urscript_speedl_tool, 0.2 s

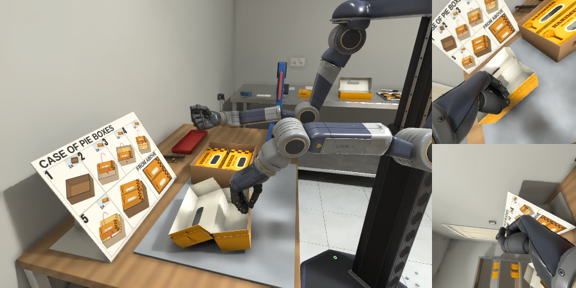R -75 246 883, -14 -49 -86, -97 23 2, 0, tips 35 65 102, 20 42 64, 6 40 64, -10 37 59, -22 37 55. L 78 421 569, 10 99 3, 94 -9 -33, 0, tips 16 -40 124, 21 -54 125, 4 -51 125, -12 -48 122, -27 -50 110. Base. Camera 514, -1 39 92, 100 2 0

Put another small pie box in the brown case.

speedl(in_tool([0.000, 0.000, 0.000, 0.00, 0.00, 0.00]), a=5) # right
rq_move(255) # right
set_thumb([0.000, 0.000, 0.000]) # right
set_index([0.000, 0.000, 0.000]) # right
set_middle([0.000, 0.000, 0.000]) # right
set_ring([0.000, 0.000, 0.000]) # right
set_little([0.000, 0.000, 0.000]) # right
speedl(in_tool([0.000, 0.000, 0.000, 0.00, 0.00, 0.00]), a=5) # left
rq_move(255) # left
set_thumb([0.009, -0.046, -0.033]) # left
set_index([-0.005, 0.029, -0.018]) # left
set_middle([0.002, 0.012, -0.006]) # left
set_ring([0.002, 0.012, -0.007]) # left
set_little([0.000, 0.000, 0.000]) # left
set_base([0.000, 0.000, 0.00])
